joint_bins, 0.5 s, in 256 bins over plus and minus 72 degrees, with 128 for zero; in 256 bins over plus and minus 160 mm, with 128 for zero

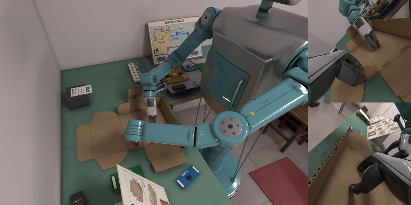R joints 23 29 -35 102 54 -66 -35, 417 -115 17, 0 1 -100, 37 93 1, 53, tips 15 12 124, 21 80 126, 4 80 125. L joints 70 6 -74 45 97 -62 -69, 545 -1 66, 2 0 -100, 7 100 0, 20, tips 15 -29 124, 21 -64 126, 4 -64 125. Torso joints 330. Base. Camera 662 467 728, -29 -68 -67, -92 39 1

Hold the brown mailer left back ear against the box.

128 128 128 128 128 128 128 102 129 129 129 128 128 128 127 129 128 128 128 128 128 128 128 128 1 128 120 128 128 137 128 128 136 128 128 128 128 128
